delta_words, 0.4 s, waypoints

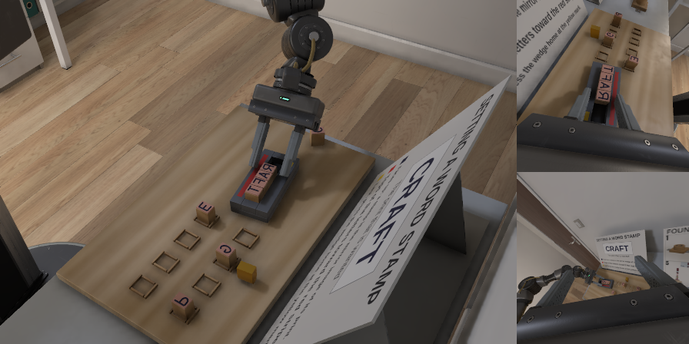R -263 201 387, 92 34 18, 6 34 -94, 110. L 2 620 649, -30 70 -65, -91 0 42, 44. Camera 680, -2 70 71, 100 3 0

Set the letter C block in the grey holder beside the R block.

R right 0 L right 2 up 23 away 3 tipaway 1 ccw 1
